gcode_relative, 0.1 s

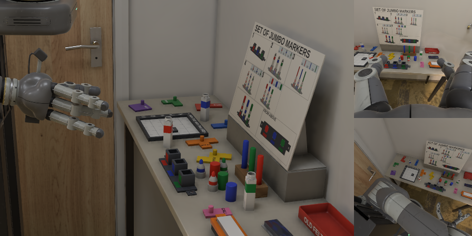R 249 -369 279, 96 20 -19, 21 -98 0, 131, tips 0 -79 176, 30 123 158, 0 76 178, -30 123 158. Base. Camera 328 -1582 691, 8 93 -35, 100 -8 3

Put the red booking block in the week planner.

G91 G1 X12.3 Y10.7 Z8.7 A0.1 B0.9 C2.8 S115.9
M100 (thumb) 0.0 1.4 0.3
M100 (middle) 0.0 -3.8 0.2
